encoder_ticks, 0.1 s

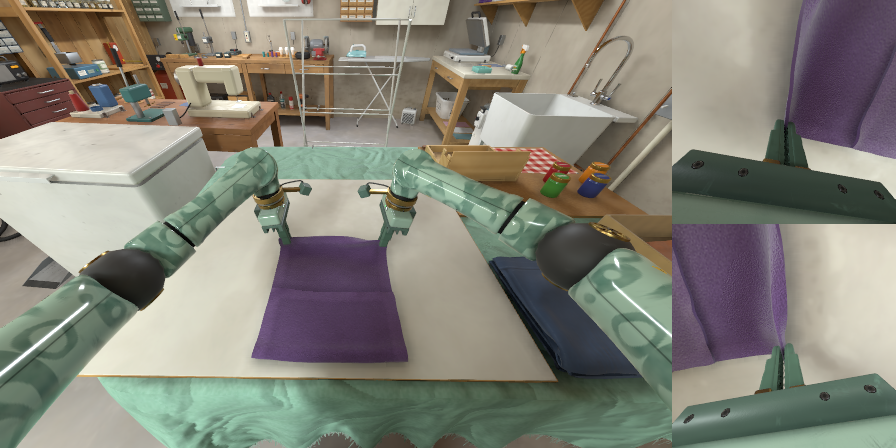R joints 85 21 -75 64 114 -105 -17, 612 -127 855, -3 16 -99, 100 2 -3, 4. L joints 75 15 -52 61 103 -122 -13, 621 132 854, -3 -15 -99, -100 -1 3, 3. Torso joints 258. Base. Head 0 42. Camera 184 0 1299, 74 0 -67, 0 -100 0
3018,2286,1197,2776,3344,850,1851,4,2905,2220,1460,2741,3215,664,1904,3,258,0,0,2048,2047,2525

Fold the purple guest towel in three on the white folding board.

3028,2312,1195,2834,3352,844,1888,0,2904,2246,1455,2807,3244,642,1954,1,258,0,0,2048,2047,2525
